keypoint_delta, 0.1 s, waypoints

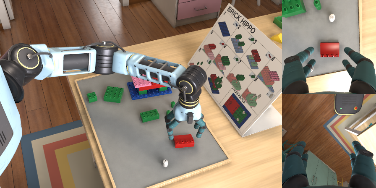R -168 567 39, 0 100 0, 33 0 94, 112, tips 19 -66 131, 19 66 131, -19 66 131, -19 -66 131. L 141 846 696, -1 100 0, 100 1 10, 74, tips 19 45 131, 19 -45 132, -19 -45 131, -19 45 131. Base. Camera 913, 0 70 72, 100 0 0

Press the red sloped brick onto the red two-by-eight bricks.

R501500499499501501499501501 L502516500505500501496501500t500500500i500500500m500500500r500500500 B501500500
